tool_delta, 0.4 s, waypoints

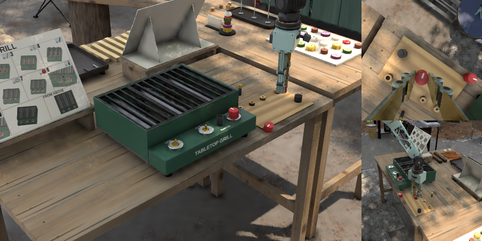R 380 934 1829, 0 100 1, -39 1 -92, 35. Base. Camera 1043, -1 51 86, 100 2 0

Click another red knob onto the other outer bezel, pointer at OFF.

R467571446499501449490 B500500500
